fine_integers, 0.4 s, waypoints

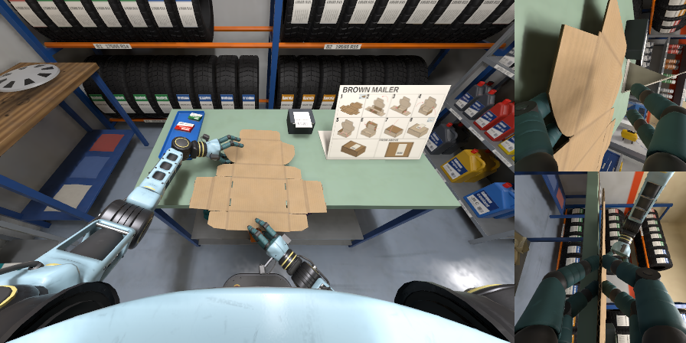R 314 9 885, 71 71 0, 0 0 100, 0, tips 18 -5 130, 19 7 131, -19 7 130, -19 -6 130. L 626 92 932, 35 -84 -42, 16 -39 91, 70, tips 19 43 131, 19 -43 131, -19 -44 131, -19 43 131. Base. Head 0 55. Camera 125 1 1489, 57 0 -82, 0 -100 0
31419,933,88492,7330,17562,17615,0,1842,-518,12972,1857,716,13053,-1857,665,13007,-1857,-560,13012,62646,9235,93216,19753,3946,2513,7014,1886,4321,13074,1857,-4313,13106,-1857,-4375,13106,-1857,4280,13108,0,0,0,-16,9586

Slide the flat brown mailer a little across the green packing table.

31300,950,88089,7289,17636,17537,58,1843,1721,11524,1857,-2847,10374,-1857,-2754,10370,-1857,2754,10431,62654,9188,93260,19754,3942,2512,7030,1886,4338,13074,1857,-4288,13111,-1857,-4302,13109,-1857,4360,13102,-16,-6,-1,-22,9587
